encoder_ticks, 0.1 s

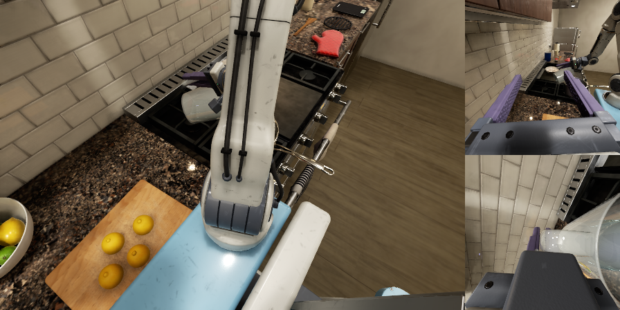R joints 67 21 142 -77 -65 96, 616 -423 292, 94 5 -34, -32 -22 -92, 10. L joints 31 4 127 76 99 53, 602 105 489, 27 -96 -8, -96 -27 11, 80. Torso joints 857. Camera 202 -59 678, 33 -47 -82, -81 -58 0
2807,2283,3659,1175,1310,3145,10,2399,2090,3499,2918,3169,2654,80,857

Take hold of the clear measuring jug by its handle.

2841,2306,3656,1155,1255,3145,0,2400,2090,3499,2918,3169,2654,80,857
